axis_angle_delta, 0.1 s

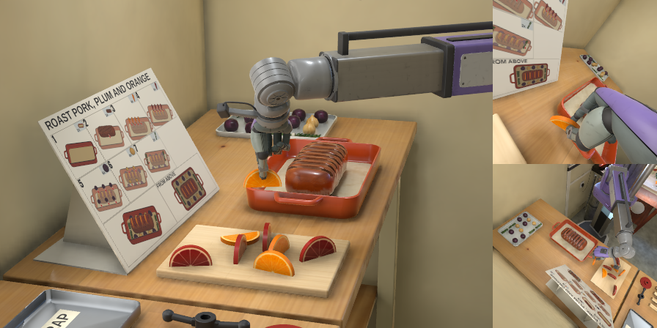R 556 424 112, 0 1 -100, 55 -84 -1, 0, tips 15 39 121, 16 57 121, 6 33 73, -8 29 67, -17 31 59. Base. Camera -222 1684 648, 51 -79 -33, -84 -54 -2

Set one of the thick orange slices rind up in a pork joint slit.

position: -0.1 -6.9 1.2; rotation: -0.07 0.00 -1.00 8.0; thumb: 0.1 0.7 -0.2; index: 0.1 -0.7 -0.2; middle: 0.0 0.0 0.0; ring: 0.0 0.0 -0.1; little: 0.1 0.0 0.0
base: 0.0 0.0 0.0
